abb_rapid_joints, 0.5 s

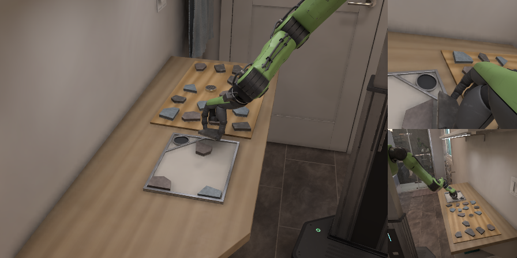R joints -7 38 90 -91 124, 341 -516 56, 18 -10 -98, -47 -88 0, 34, tips 15 12 124, 16 79 126, 6 45 63, -10 43 56. Torso joints 873. Base. Camera 1325 -73 732, -76 -39 -53, -46 89 1
MoveAbsJ [-7.5,37.8,89.5,-91.4,123.8], vmax, fine, tool0;
g_MoveTo 34.3;
Set_thumb [15.5,12.2,124.4];
Set_index [15.5,78.5,125.5];
Set_middle [6.3,44.5,62.7];
Set_ring [-10.4,43.0,55.8];
Set_torso [872.6];
Set_base [0.0,0.0,0.0];

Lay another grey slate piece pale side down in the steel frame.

MoveAbsJ [-7.6,38.0,90.1,-92.0,123.9], vmax, fine, tool0;
g_MoveTo 18.8;
Set_thumb [16.0,30.5,122.5];
Set_index [16.4,60.9,122.5];
Set_middle [6.3,44.1,63.4];
Set_ring [-10.4,42.6,56.1];
Set_torso [840.1];
